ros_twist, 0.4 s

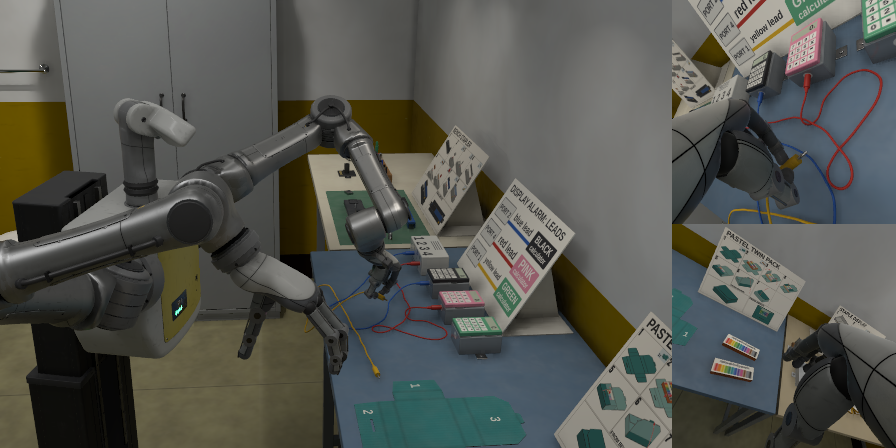R 442 -449 378, 0 0 -100, 100 0 0, 104, tips 9 -10 133, 25 112 135, 6 113 135, -11 113 131. L 490 328 78, -25 7 -97, -59 -80 10, 0, tips 18 -41 123, 19 -62 123, 7 -49 68, -11 -46 60. Base. Camera 619 -1275 886, -13 92 -36, 99 15 1

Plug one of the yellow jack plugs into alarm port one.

right_twist: {linear: {x: 0.000, y: 0.001, z: 0.000}, angular: {x: 0.00, y: 0.00, z: 0.00}}
right_gripper: {position: 0.104}
right_thumb: {thumb_x: 0.000, thumb_y: 0.000, thumb_z: 0.000}
right_index: {index_x: 0.000, index_y: 0.000, index_z: 0.000}
right_middle: {middle_x: 0.000, middle_y: 0.000, middle_z: 0.000}
right_ring: {ring_x: 0.000, ring_y: 0.000, ring_z: 0.000}
left_twist: {linear: {x: 0.011, y: 0.233, z: 0.012}, angular: {x: -0.08, y: 0.03, z: 0.43}}
left_gripper: {position: 0.000}
left_thumb: {thumb_x: -0.005, thumb_y: 0.032, thumb_z: 0.020}
left_index: {index_x: -0.006, index_y: -0.030, index_z: 0.023}
left_middle: {middle_x: 0.000, middle_y: 0.000, middle_z: -0.005}
left_ring: {ring_x: 0.000, ring_y: -0.005, ring_z: -0.004}
cmd_vel: {linear: {x: 0.000, y: 0.000}, angular: {z: 0.000}}
